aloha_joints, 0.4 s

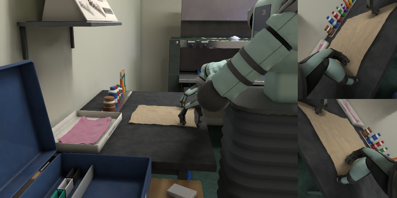R joints -29 54 -4 119 58 -46 11, 270 -376 12, 1 0 -100, 95 30 1, 46, tips 13 10 105, 17 68 105, 4 68 105. L joints 46 -2 -87 91 38 -104 118, 270 -154 12, 0 0 -100, -95 32 0, 46, tips 13 -10 104, 18 -69 105, 4 -69 105. Torso joints 363. Base. Camera 311 948 413, 12 -96 -26, -99 -12 0
[0.804, -0.041, -1.527, 1.581, 0.659, -1.810, 2.064, 0.57, 0.013, -0.010, 0.104, 0.018, -0.069, 0.105, 0.004, -0.069, 0.105, -0.501, 0.939, -0.063, 2.072, 1.019, -0.800, 0.187, 0.56, 0.013, 0.010, 0.105, 0.017, 0.068, 0.105, 0.004, 0.068, 0.105, 0.363, 0.000, 0.000, 0.000]

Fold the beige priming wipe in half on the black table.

[0.812, -0.046, -1.521, 1.562, 0.663, -1.791, 2.051, 0.42, 0.013, -0.016, 0.104, 0.018, -0.062, 0.105, 0.004, -0.063, 0.106, -0.484, 0.938, -0.071, 2.066, 1.020, -0.813, 0.196, 0.41, 0.013, 0.017, 0.105, 0.017, 0.062, 0.105, 0.004, 0.061, 0.105, 0.362, 0.000, 0.000, 0.000]
